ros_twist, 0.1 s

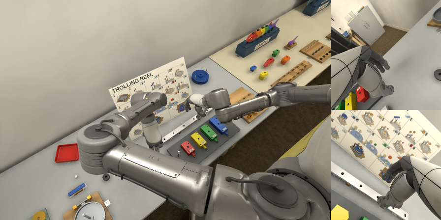R 547 -43 103, 0 1 -100, 100 6 0, 46, tips 13 17 134, 25 80 135, 7 80 135, -11 44 71. L 512 236 107, 0 0 -100, 98 -22 0, 45, tips 14 -20 134, 26 -81 135, 7 -81 136, -11 -43 71. Base. Camera 157 421 952, 47 -35 -81, -60 -80 -1

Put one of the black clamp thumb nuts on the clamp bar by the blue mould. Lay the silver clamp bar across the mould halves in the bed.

right_twist: {linear: {x: -0.001, y: 0.043, z: -0.130}, angular: {x: 0.00, y: 0.02, z: -0.14}}
right_gripper: {position: 0.040}
right_thumb: {thumb_x: 0.001, thumb_y: 0.011, thumb_z: 0.000}
right_index: {index_x: 0.000, index_y: 0.000, index_z: 0.000}
right_middle: {middle_x: 0.000, middle_y: 0.000, middle_z: 0.000}
right_ring: {ring_x: 0.000, ring_y: 0.000, ring_z: 0.000}
left_twist: {linear: {x: 0.090, y: 0.180, z: -0.001}, angular: {x: -0.01, y: 0.01, z: 1.53}}
left_gripper: {position: 0.045}
left_thumb: {thumb_x: 0.000, thumb_y: 0.000, thumb_z: 0.000}
left_index: {index_x: 0.000, index_y: 0.000, index_z: 0.000}
left_middle: {middle_x: 0.000, middle_y: 0.000, middle_z: 0.000}
left_ring: {ring_x: 0.000, ring_y: 0.000, ring_z: 0.000}
cmd_vel: {linear: {x: 0.000, y: 0.000}, angular: {z: 0.00}}
